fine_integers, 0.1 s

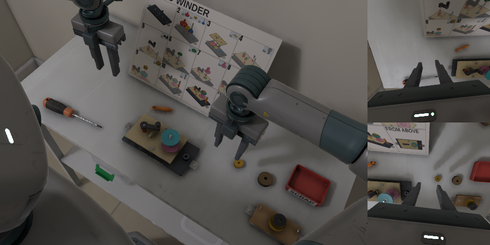R 492 -100 85, 0 1 -100, -7 -100 -1, 53. L 502 314 129, 0 0 -100, 12 -99 0, 44. Base. Camera 79 -203 850, 46 27 -85, 55 -84 3
49187,-9995,8550,-31329,1019,64,5326,50222,31401,12929,31332,1913,-70,4351,0,0,0

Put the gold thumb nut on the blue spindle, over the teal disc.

50536,-13600,4068,-31327,-2679,-43,5326,50241,31406,12912,31336,1917,-75,4351,-2,6,-2
